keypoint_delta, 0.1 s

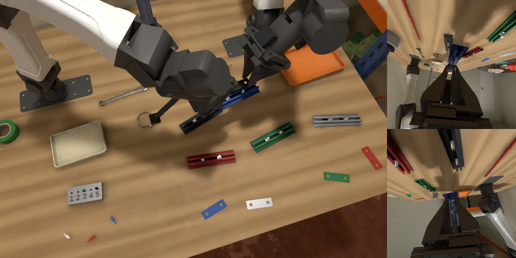R 38 542 283, 62 72 30, -45 2 89, 15. L 115 509 330, -62 72 -31, 44 0 -90, 19. Camera 639, -2 93 38, 100 2 0

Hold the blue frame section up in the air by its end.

R500500500496500509505500491 L496505497499500502502500494
